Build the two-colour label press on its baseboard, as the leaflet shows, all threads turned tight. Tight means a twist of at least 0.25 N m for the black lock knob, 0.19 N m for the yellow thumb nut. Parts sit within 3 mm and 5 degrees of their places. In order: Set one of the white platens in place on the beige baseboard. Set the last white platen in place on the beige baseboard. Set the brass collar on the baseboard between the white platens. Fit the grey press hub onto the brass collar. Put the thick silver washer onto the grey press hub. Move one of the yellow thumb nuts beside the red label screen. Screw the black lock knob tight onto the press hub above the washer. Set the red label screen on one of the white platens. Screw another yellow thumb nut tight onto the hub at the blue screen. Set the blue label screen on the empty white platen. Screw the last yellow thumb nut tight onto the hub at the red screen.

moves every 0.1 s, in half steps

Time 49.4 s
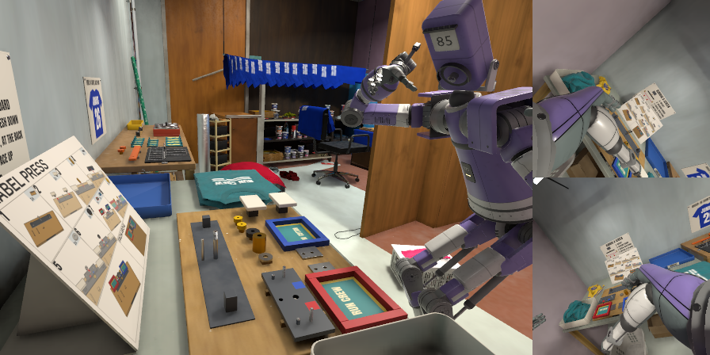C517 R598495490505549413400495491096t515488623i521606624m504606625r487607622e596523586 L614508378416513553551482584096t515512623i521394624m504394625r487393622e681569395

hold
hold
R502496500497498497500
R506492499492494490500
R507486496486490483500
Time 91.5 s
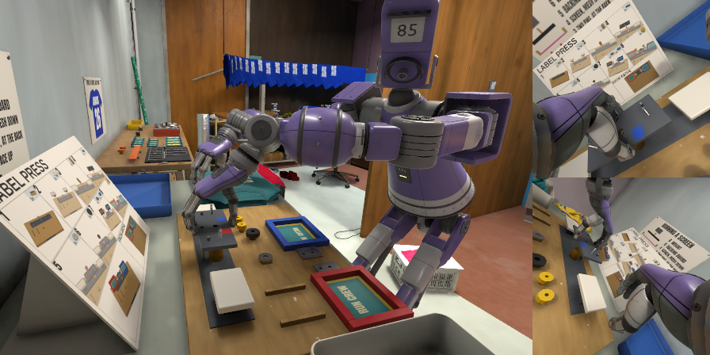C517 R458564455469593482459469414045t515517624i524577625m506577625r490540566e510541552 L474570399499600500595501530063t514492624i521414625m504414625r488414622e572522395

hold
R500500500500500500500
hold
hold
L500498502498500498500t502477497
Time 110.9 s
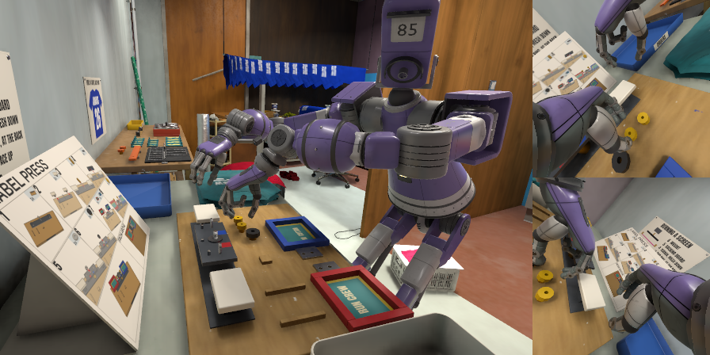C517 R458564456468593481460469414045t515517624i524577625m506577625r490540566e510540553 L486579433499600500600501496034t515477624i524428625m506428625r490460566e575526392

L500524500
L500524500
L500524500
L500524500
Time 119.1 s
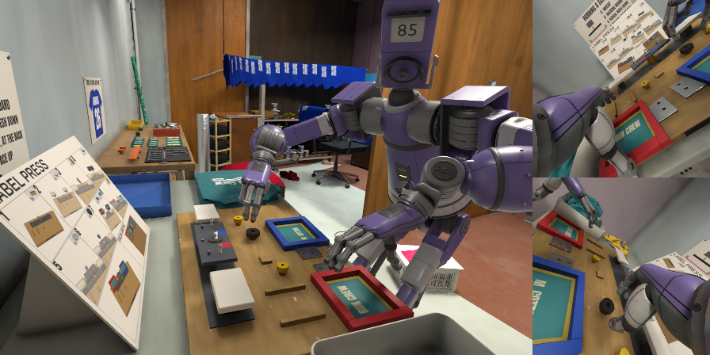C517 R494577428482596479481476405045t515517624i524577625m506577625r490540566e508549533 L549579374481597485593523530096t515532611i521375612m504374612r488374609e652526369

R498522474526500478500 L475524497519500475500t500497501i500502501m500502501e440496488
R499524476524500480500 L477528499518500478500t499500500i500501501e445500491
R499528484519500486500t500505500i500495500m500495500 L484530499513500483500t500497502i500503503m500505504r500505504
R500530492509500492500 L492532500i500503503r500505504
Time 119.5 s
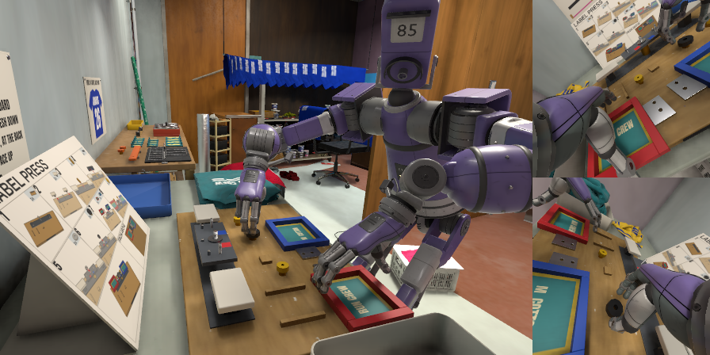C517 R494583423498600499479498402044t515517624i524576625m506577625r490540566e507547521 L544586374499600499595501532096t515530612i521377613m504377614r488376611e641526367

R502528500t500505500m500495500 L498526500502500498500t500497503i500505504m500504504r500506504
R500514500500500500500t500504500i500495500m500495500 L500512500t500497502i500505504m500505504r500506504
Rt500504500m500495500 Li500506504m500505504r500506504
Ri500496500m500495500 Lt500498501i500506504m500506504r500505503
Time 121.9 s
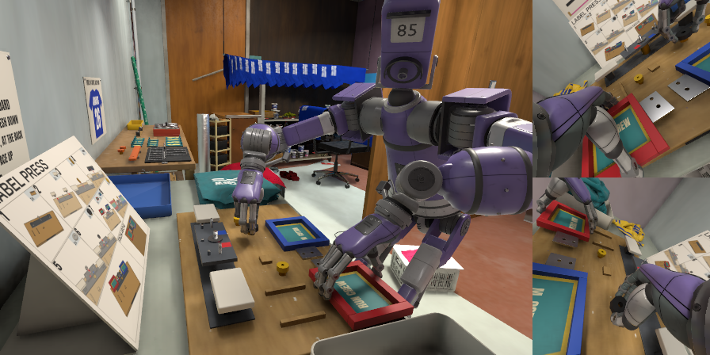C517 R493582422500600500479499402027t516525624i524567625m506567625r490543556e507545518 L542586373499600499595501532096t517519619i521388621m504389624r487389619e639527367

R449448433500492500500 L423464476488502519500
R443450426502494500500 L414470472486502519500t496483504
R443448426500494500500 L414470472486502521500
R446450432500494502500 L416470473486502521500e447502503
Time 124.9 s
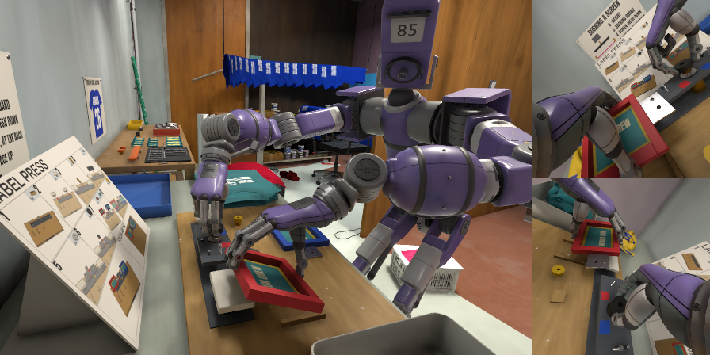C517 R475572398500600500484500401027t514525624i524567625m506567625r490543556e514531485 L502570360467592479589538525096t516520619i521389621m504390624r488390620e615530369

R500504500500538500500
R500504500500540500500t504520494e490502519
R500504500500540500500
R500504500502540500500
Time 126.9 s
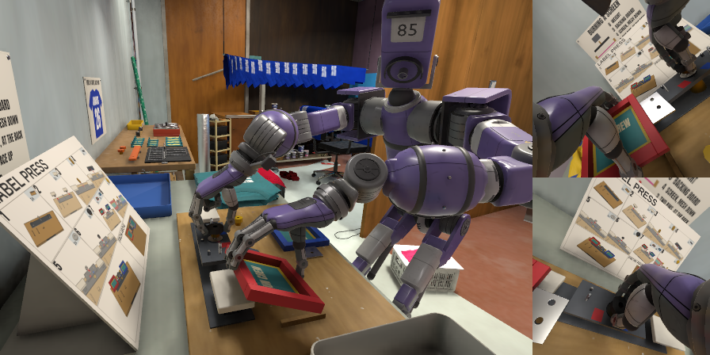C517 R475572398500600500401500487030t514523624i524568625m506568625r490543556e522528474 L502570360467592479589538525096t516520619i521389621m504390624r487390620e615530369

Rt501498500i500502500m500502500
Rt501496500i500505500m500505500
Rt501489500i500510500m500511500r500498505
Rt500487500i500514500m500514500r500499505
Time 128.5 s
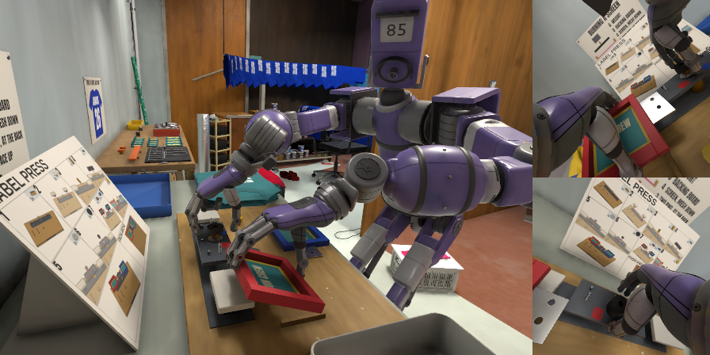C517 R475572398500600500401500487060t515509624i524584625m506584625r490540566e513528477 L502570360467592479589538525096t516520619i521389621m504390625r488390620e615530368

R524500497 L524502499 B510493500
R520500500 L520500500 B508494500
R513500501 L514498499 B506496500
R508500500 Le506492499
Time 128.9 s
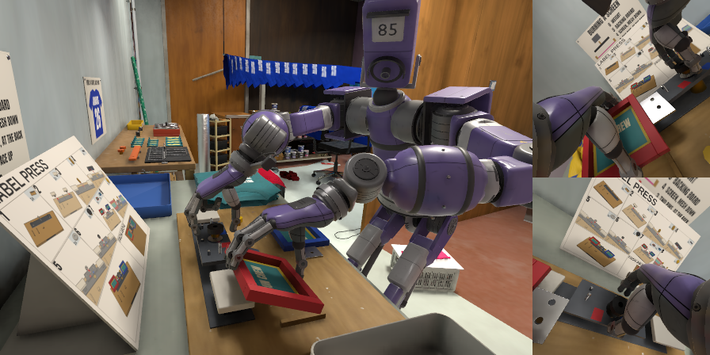C517 R475572398500600500401500487060t515509624i524584625m506584625r490540566e508529477 L502570360467592479589538525096t516520619i521389621m504390625r488390620e615530368

hold
hold
hold
hold
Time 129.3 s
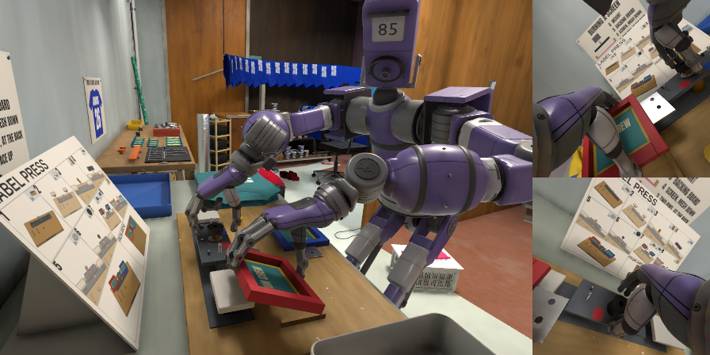C517 R475572398500600500401500487060t515509624i524584625m506584625r490540566e508529477 L502570359467592479589538525096t516520619i521389621m504390625r488390620e615529368

hold
R487498478500488500500e509482484 Lt497485503i500514504m500515502r500507502
R472498457500476500500e522468469
R466496456500472500500e526472468
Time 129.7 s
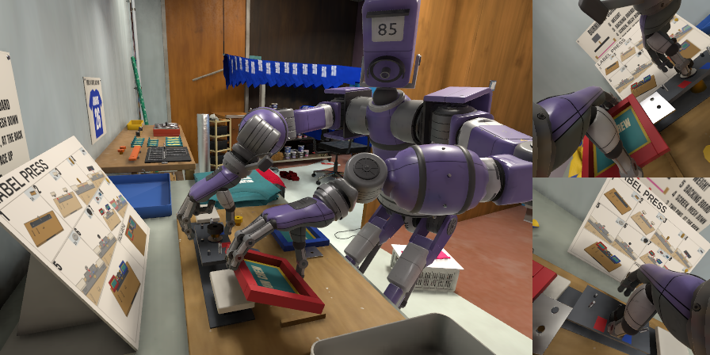C517 R473572394500600500402501479060t515509624i524584625m506584625r490540566e511526474 L502570359467592479589538525096t516520619i521389621m504391625r488391620e615529368

R464498467500472502500e524484476
R468498482498472502500
R468500495498472500500
R471500506500474500500t498502500
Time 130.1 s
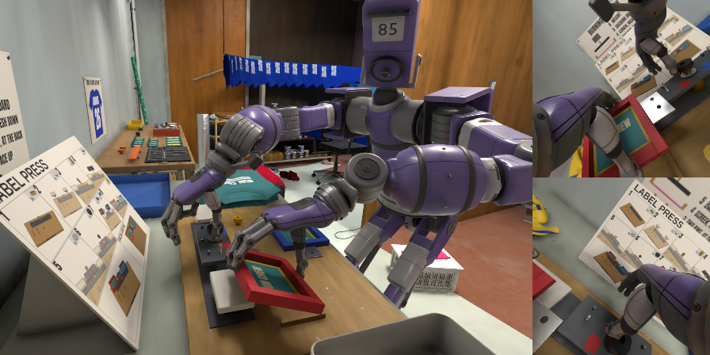C517 R466572389500600500409500459062t519507624i524584625m506584625r490540566e513524471 L502570359467592479589538525096t516520619i521389621m504391625r488391620e615529368

R473500516500480500500t495503500
R480502529500488500500t491503500
R488504539t488500500
R503504540t486495500 L500498502
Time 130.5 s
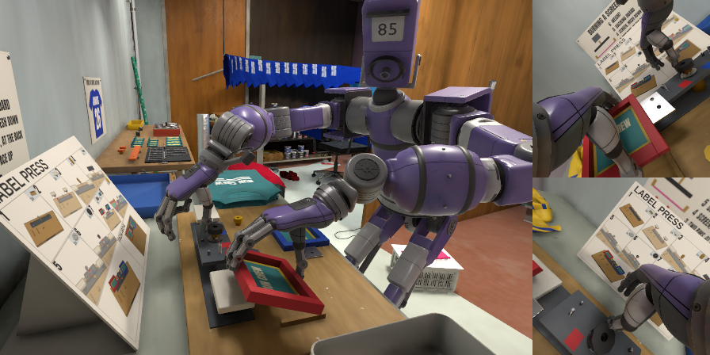C517 R462571394500600500413500451050t516519624i524584625m506584625r490540566e508524478 L502570359467592479589538525096t516520619i521389621m504391625r488391620e615529368

R519506533t489489500
R531504520t494488500
R534502507t499490500
R531500493t502494500
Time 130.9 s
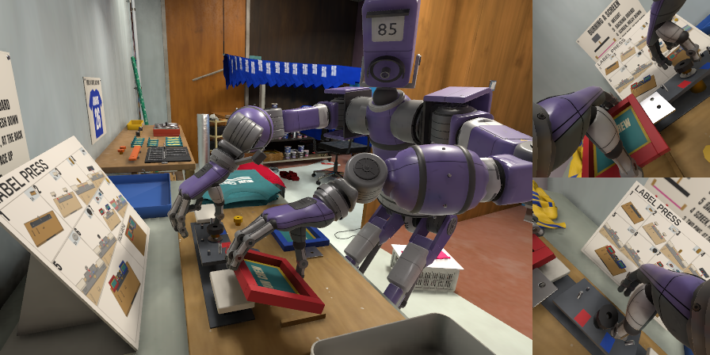C517 R468572398500600500413500450063t508506624i524584625m506584625r490540566e503526485 L502570359467592479589538525096t516520619i521389621m504391625r488391620e615529368

R525500484t504498500
R517500476t506503500
R508500470t507505500
R493498469t506506500
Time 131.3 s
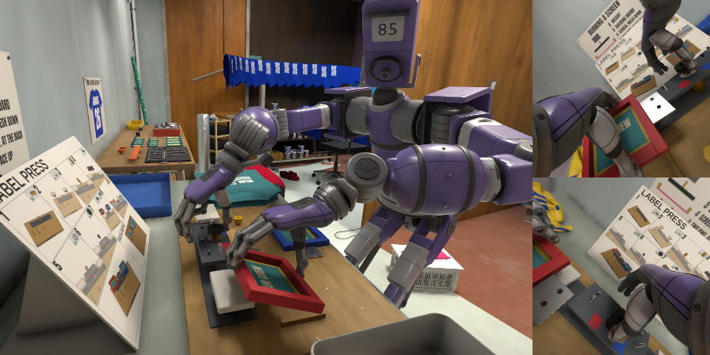C517 R471572393500600500413501450067t511503624i524584625m506584625r490540566e506526480 L502570359467592479589538525096t516520619i521389621m504391625r488391620e615529368

R481498471t507509500
R471500480t504511500
R466500493t501511500
R465498508t498511500
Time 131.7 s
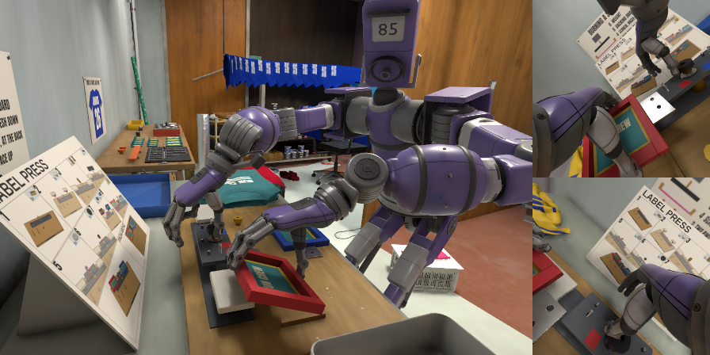C517 R467572389501600500413501450060t522509624i524584625m506584625r490540566e511525473 L502570359467592479589538525096t516520619i521389621m504391625r488391620e615529368

R467498519t495509500
R474500530t492505500e474496530
R485502536t490499501
R502504536t490494501
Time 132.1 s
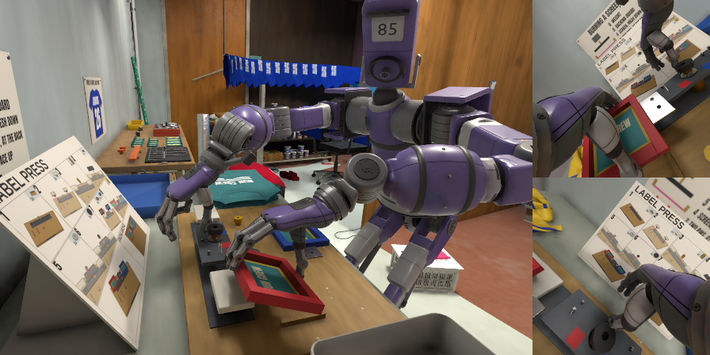C517 R462571394500600500413500451048t517521624i524584625m506584625r490540566e507524478 L502570359467592479589538525096t516520619i521389621m504391625r488391620e615529368

R515504532t492490501
R527504521t495488500
R534502507t499486500
R536502494t502487500
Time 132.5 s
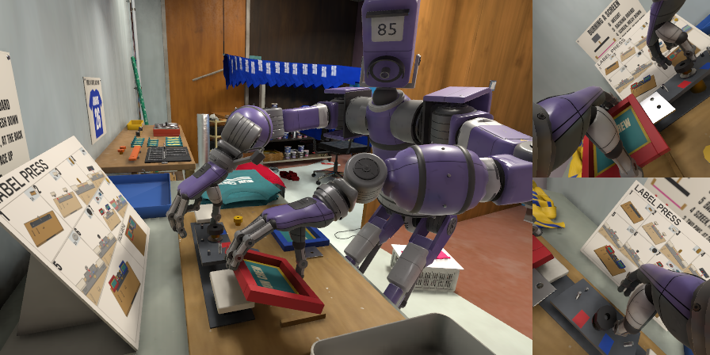C517 R467572398500600500413500451057t508512624i524584625m506584625r490540566e503526485 L502570360467592479589538525096t516520619i521389621m504391625r488391620e615529368

R531500483t505489500
R521500473t507493500
R509500467t509497500
R495500468t508502501
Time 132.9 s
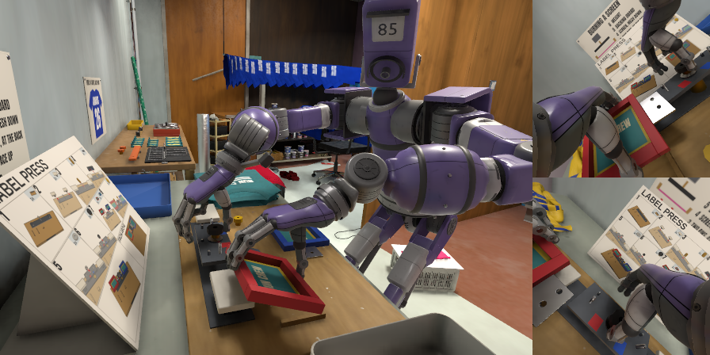C517 R471572393500600500413500450068t513502624i524584625m506584625r490540566e506526480 L502570359467592479589538525096t516520619i521389621m504391625r488391620e615529368

R484500473t505504501
R474498483t504507501
R468500493t502510500
R466500505t499512500
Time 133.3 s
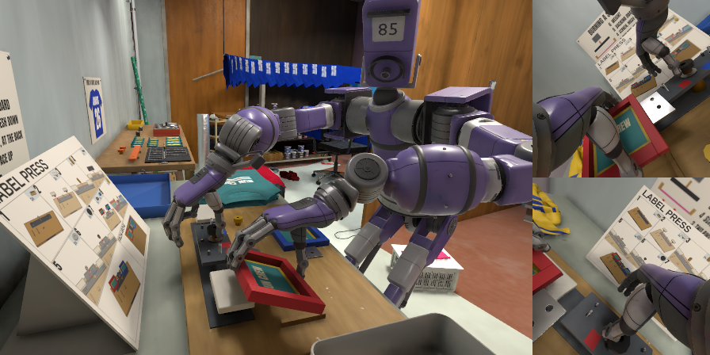C517 R467572389501600500413501450067t522503624i524584625m506584625r490540566e511525473 L502570359467592479589538525096t516520619i521389621m504391625r488391620e615529368

R467500517t495512500
R474500530t493510500
R486502538t491505500
R502504538t488499500
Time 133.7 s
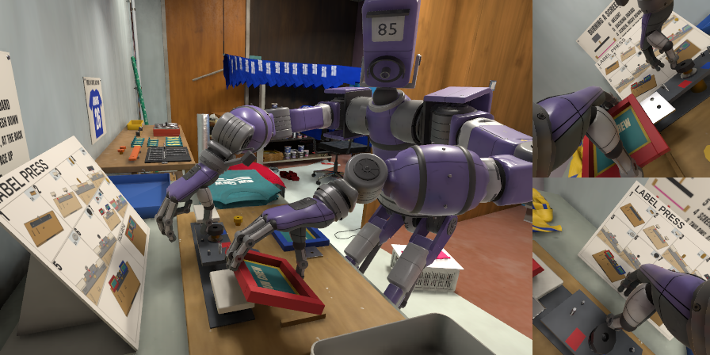C517 R463572393500600500413500451049t523520624i524584625m506584625r490540566e508525477 L502570359467592479589538525096t516520619i521389621m504391625r488391620e615529368

R517504533t488493500
R529504522t490489500e475502536
R535504509t494486501e486498521
R534504495t499486501
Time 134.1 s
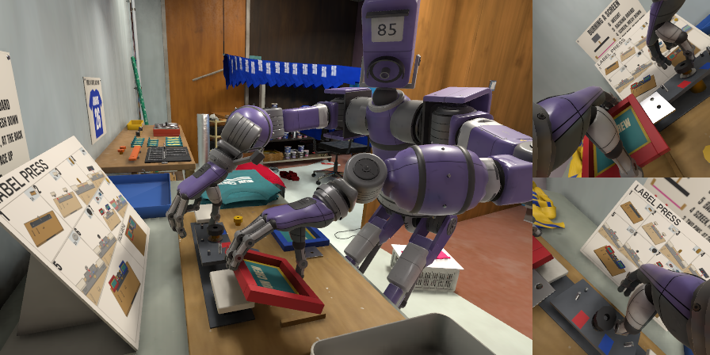C517 R467572398500600500413500451055t506514624i524584625m506584625r490540566e503526485 L502570360467592479589538525096t516520619i521389621m504391625r488391620e615529368

R531502483t503487501
R523502475t507491500
R514502468t510495500
R499502467t511500501
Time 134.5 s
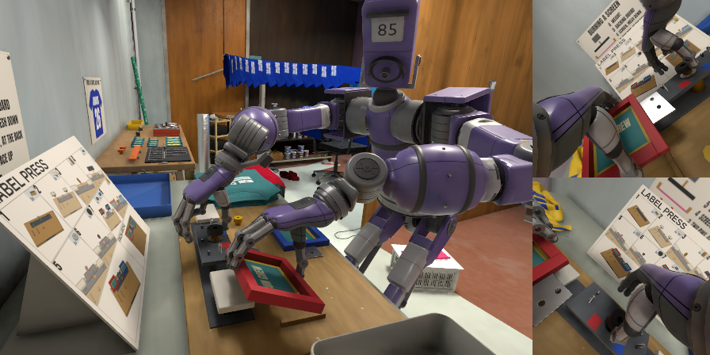C517 R471572393500600500413501450069t509500623i524584625m506584625r490540566e506526480 L502570359467592479589538525096t516520619i521389621m504391625r488391620e615529368

R487500470t511504501
R473500481t508507501
R468500493t504510501
R467500507t500512500
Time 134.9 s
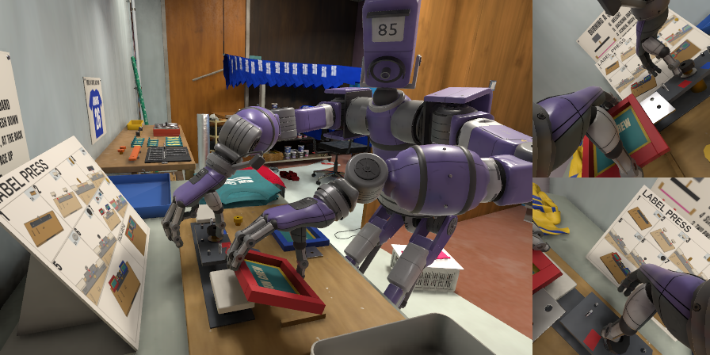C517 R466572389501600500413501450067t523502624i524584625m506584625r490540566e511525473 L502570359467592479589538525096t516520619i521389621m504391625r488391620e615529368

R469500517t496512500
R476502530t494510500
R486502538
R500504539t490499500
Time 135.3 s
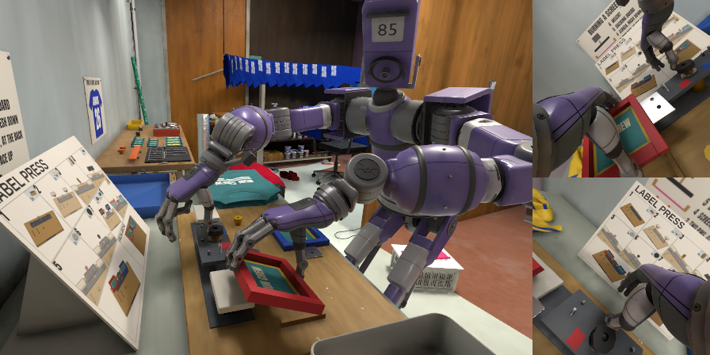C517 R462572394500600500413500451049t524520624i524584625m506584625r490540566e508525478 L502570359467592479589538525096t516520619i521389621m504391625r488391620e615529368

R515506533t487493500 Li500515504
R529506522t487489500
R537504510t491485501e486500521
R538504494t497485501e498496502
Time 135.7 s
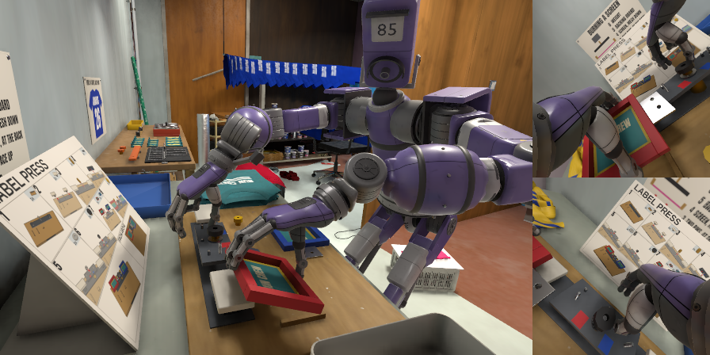C517 R467572398500600500413500451055t507515624i524584625m506584625r490540566e503526485 L502570359467592479589538525096t516520619i521390621m504391625r488391620e615529368

R533502485t502487501
R524502487t506490500
Rt509495500
Rt509499500
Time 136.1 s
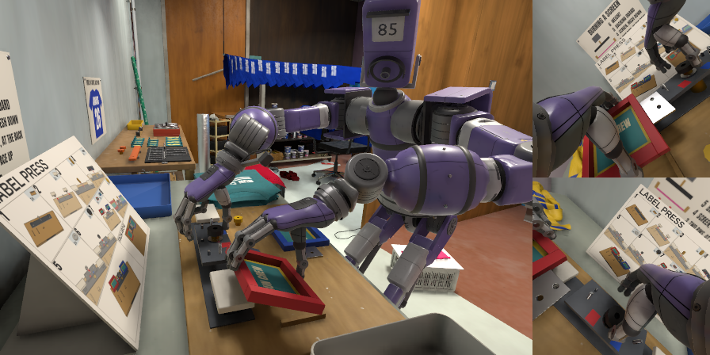C517 R471572395500600500413500450066t512503624i524584625m506584625r490540566e504526483 L502570359467592479589538525096t516520619i521390621m504391625r488391620e615529368

Rt504504500
Rt502506500
hold
R500500502500492500500t500501500i500494500m500495500
R502500502500478500500
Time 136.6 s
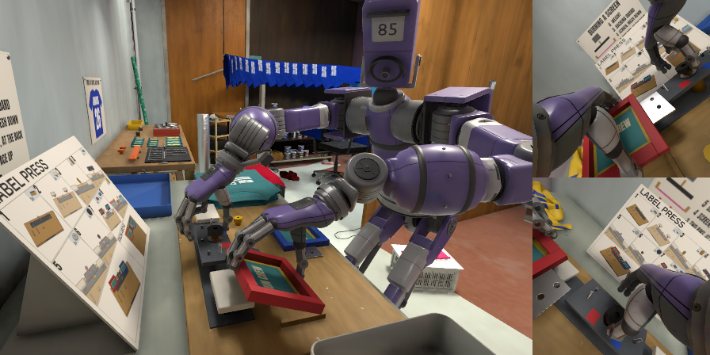C517 R471572396500600500414500449063t515505624i524583625m506583625r490540566e503526484 L502570359467592479589538525096t516520619i521390621m504391625r488391620e615529368

R505502503500462500500m500495500
R507502505500452500500t500501501i500495500m500495500
R510500506500448500500i500495500m500495500
R510500506500446500500m500495500
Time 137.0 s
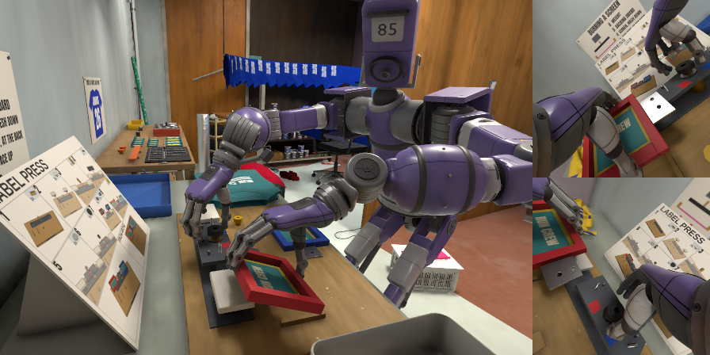C517 R472573397500600501435500424055t515506624i524576625m506576625r490540566e500528490 L502570359467592479589538525096t516520619i521390621m504391625r488391620e615529368

R509500504500446498500i500496500m500495500
R509502504500446498500i500496500m500495500e494502518
R507500505498452500500i500496500m500495500
R505500505500462500500i500496500m500495500
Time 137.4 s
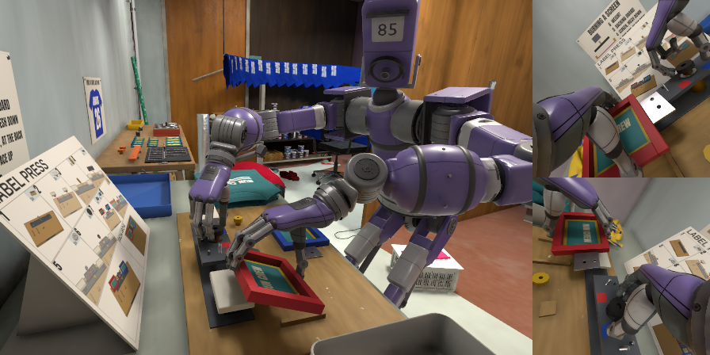C517 R474573397500600500468500405050t515506625i524571625m506570625r490540566e498529493 L502570359467592479589538525096t516520619i521390621m504391625r488391620e615529368

R505502503500476500500i500496500m500495500
Ri500496500m500495500
R500502500i500498500m500501500
Rt500508500i499498500m500497499r500500499
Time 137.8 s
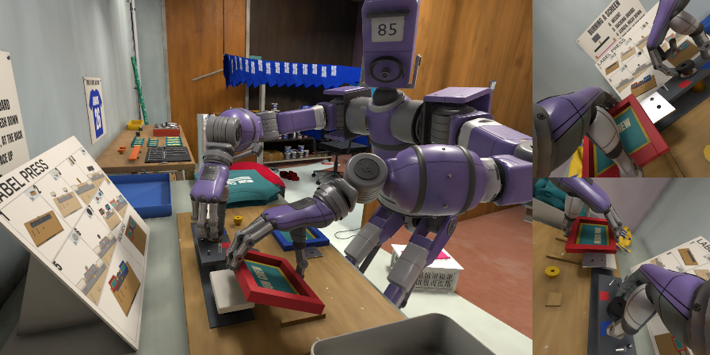C517 R475573398500600500479500402046t515506625i524568625m506567626r490540566e499530493 L502570359467592479589538525096t516520619i521390621m504391625r488391620e615529368

Rt501518499i499494498m500493497r500500497
Rt501528496i498489496m500488495
R500502502502518500500t501524495i498488496m500488495r500500497
R501500504502552500500t501522494i498482496m499482495r500500497
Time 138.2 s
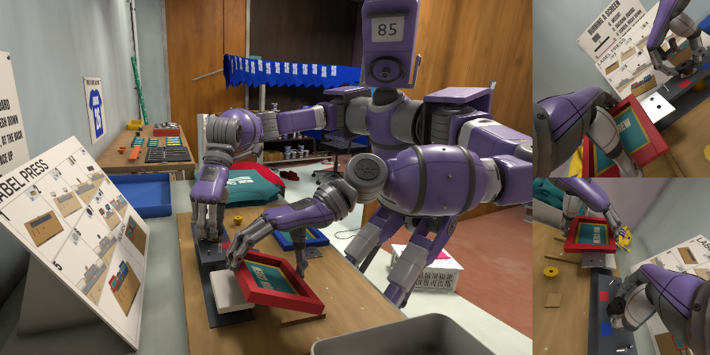C517 R475573397500600500474500403027t515523624i523565624m506564624r490540563e499529493 L502570359467592479589538525096t516520619i521390621m504391625r488391620e615529368

R501500504500576500500m499482495
R501500504500584500500t503520494r500500497
R503502503500588500500t504522494r500500497
R503502503500588500500e524488452
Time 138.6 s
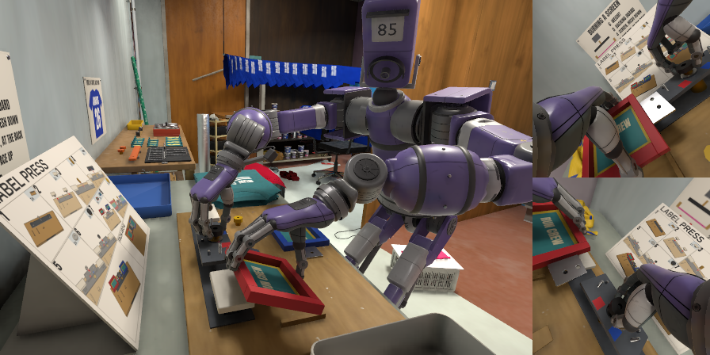C517 R474573397500600500431500427026t514522624i524564626m506563626r490540560e500528490 L502570359467592479589538525096t516520619i521390621m504391625r488391620e615529368

R504502501502588500500r500501497
R504502501502586500500
R506500501500586500500
R506500499500584500500t505523493r500501499
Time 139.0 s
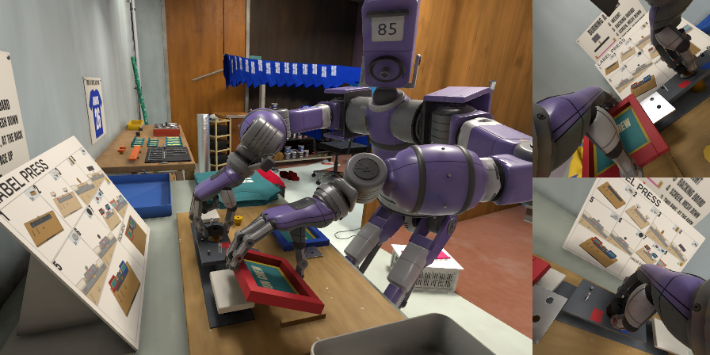C517 R474573398500600499400500490026t514521624i524563626m506562626r490541557e509526476 L502570359467592479589538525096t516520619i521390621m504391625r488391620e615529368

R506500499500568500500t503513497i498492497m500492496
R508500498500538500500t501502500i500499500m500499500r500500501
Rt500499500i500501500m500501500r500499501
R505500497i500501500m500501500
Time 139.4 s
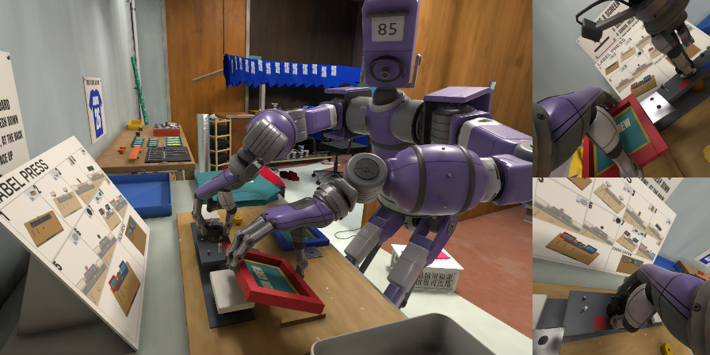C517 R474573398500600500402500521029t514520624i524565626m506564626r490542557e518525467 L502570359467592479589538525096t516520619i521390621m504391625r488391620e615529368

Rt500498500i500502500m500501500
R503500497t500497500i500502500m500501500
Rt501493500i500510499m500510499r500499503 Lt496485503i500516504m500514502r501507502
R502500498500500500500i499513499m500514498r500499505
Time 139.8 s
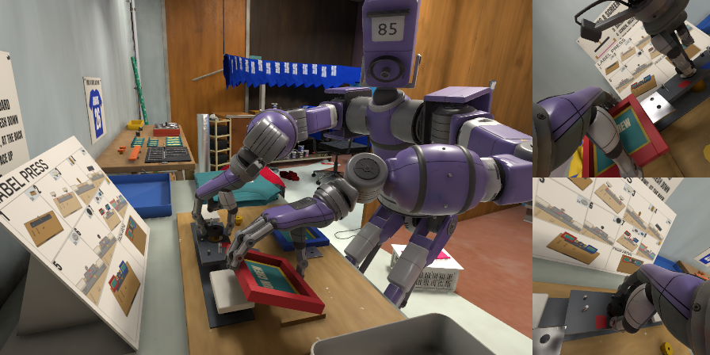C517 R475573398500600500402500521036t514517624i524569626m506568626r490541558e518525467 L502570359467592479589538525096t516520619i521390621m504391625r488391620e615529368

Rt501498500i499510499m500514498r500499506
Rt500502500i500503500m500505500r500500505
Rm500499500r500500504
R500498500m500497501
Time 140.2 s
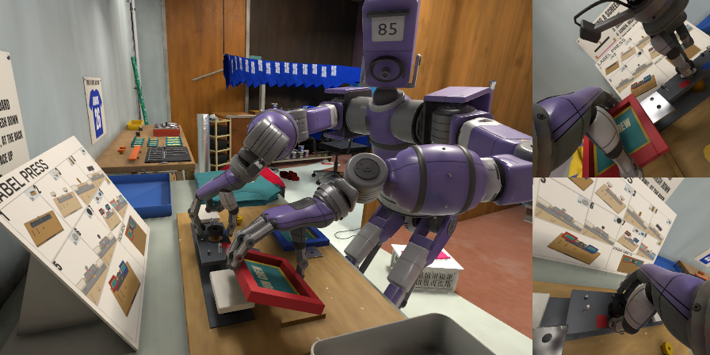C517 R475573398500600500402500521048t515516624i524578625m506579625r490540564e518525466 L502570359467592479589538525096t516520619i521390621m504391625r488391620e615529368

R500496500500484500500i500499500
R500498500500454500500e444498553
R498500502500428500500
R498500502500418500500
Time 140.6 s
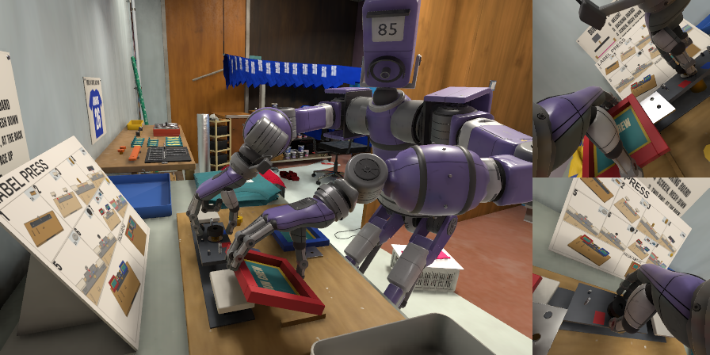C517 R475573398500600500400500499046t515516624i524577625m506577625r490540566e509525476 L502570359467592479589538525096t516520619i521390621m504391625r488391620e615529368

R500500500500416498500
R500500500500414498500
R500500500500414500500
R500502502500414500500e475506546
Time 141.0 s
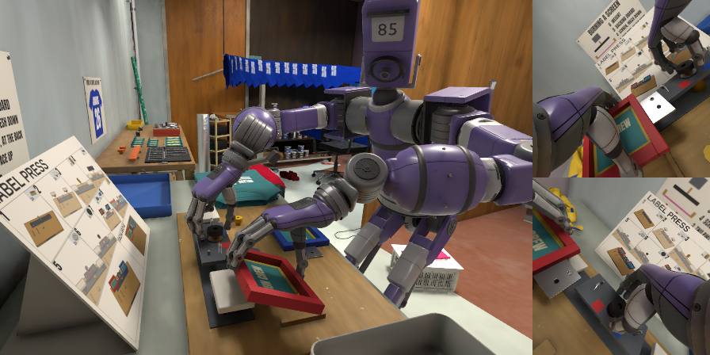C517 R475573398500600501423500436046t515516624i524577625m506577625r490540566e500527489 L502570359467592479589538525096t516520619i521390621m504391625r488391620e615529368

R500500500500412498500t500504500i500496500m500495500
R498498500500414498500i500495500
R500500498498428498500t500504500i500495500m500495500
R500504498498460500500t500503500i500495500m500495500
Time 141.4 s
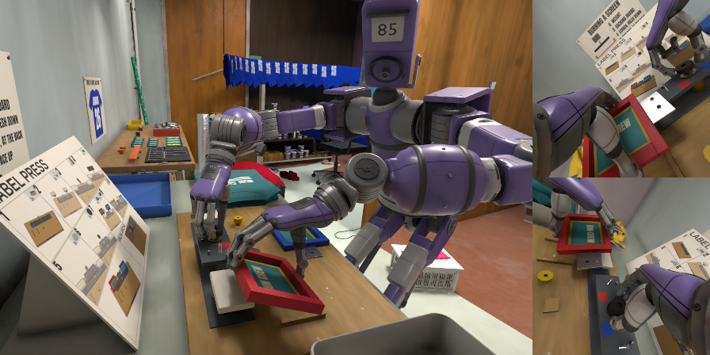C517 R475572398500600500473500404038t515520624i524572625m506572625r490540566e498529493 L502570359467592479589538525096t516520619i521390621m504391625r488391620e615529368

Rt500503500i500495500m500495500
R502502500t500503500i500496500m500495500
R500502502t500504500i500495500m500495500
Rt500499500i500495500m500495500
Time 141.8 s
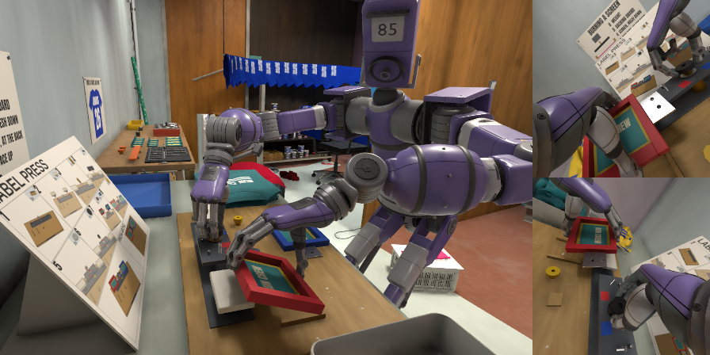C517 R475573398500600500479500402030t515522624i524568625m506567626r490540566e499530493 L502570359467592479589538525096t516520619i521390621m504391625r488391620e615529368

R500502500500512500500t500502500i499499500m500498499
R500502500500540500500t501513497i499494498m500494497r500500499
R500502502500564500500t503525493i498490496m500490495r500500497
R500500502500576500500t504528491i498487496m500487495e502482489
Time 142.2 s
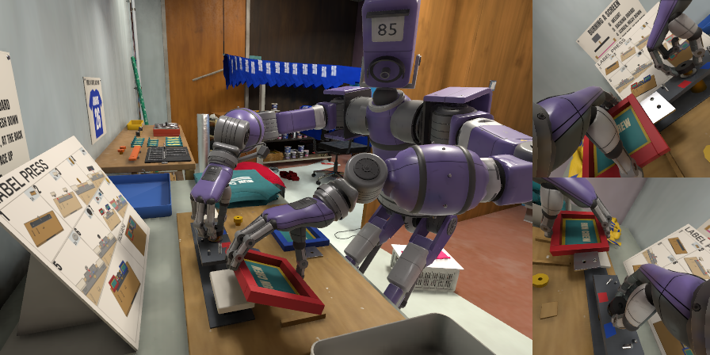C517 R475573398500600500455500411027t514524624i524566625m506566625r490540565e498529493 L502570359467592479589538525096t516520619i521390621m504391625r488391620e615529368

R500500500500572500500r500500497
R500498498500550500500t504527492i498486496m500486495r500500497
R500498498500536500500
R500500498500530500500r500500497
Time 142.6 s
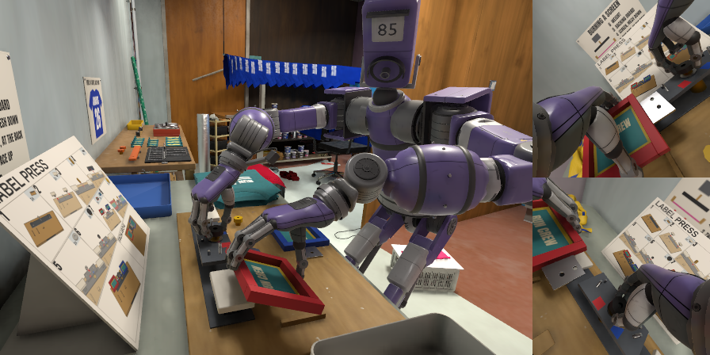C517 R475573398500600500424500436026t513524624i524566625m507565625r490540561e500527489 L502570359467592479589538525096t516520619i521390621m504391625r488391620e615529368

R502500498500528500500
R502500498500528500500t506528491r500501497
R501500496500524500500
hold
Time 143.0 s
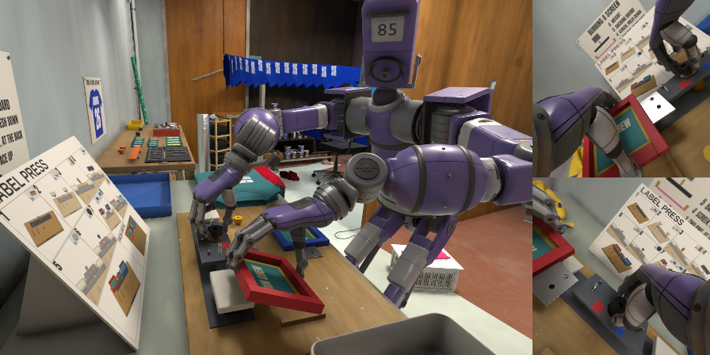C517 R475573398500600500412500452026t513524624i524565625m507565625r490541558e502527486 L502570359467592479589538525096t516520619i521390621m504391625r488391620e615529368

Rr500501499
hold
hold
R500500498500534500500t507528491r500501499
R500500498498562500500e533490452
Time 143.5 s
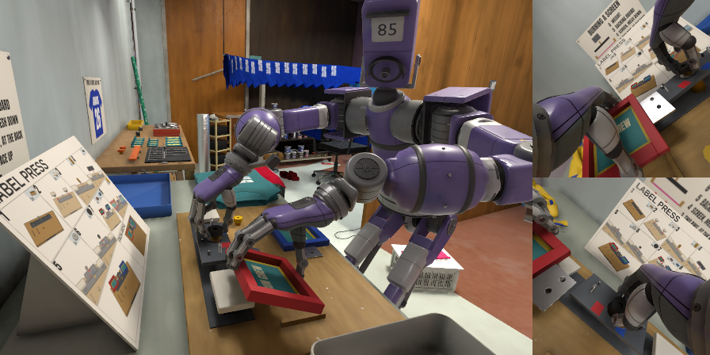C517 R475573398500600500408500462026t514524624i524565625m507564625r490542556e504527483 L502570360467592479589538525096t516520619i521390621m504391625r488391620e615529368

R502500498498556500500
R500500498500538500500
R499500496500530500500
R499498496500528500500
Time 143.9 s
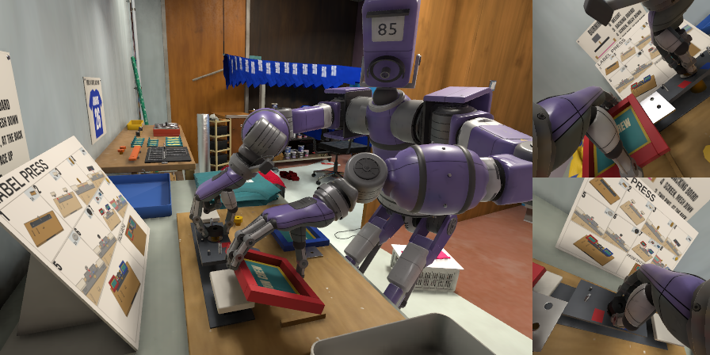C517 R475573398500600500400500494026t514524624i524565625m507564625r490543556e510525475 L502570359467592479589538525096t516520619i521390621m504391625r488391620e615529368

R499498496500528500500
R499500496500524500500
R499500496500516500500
hold
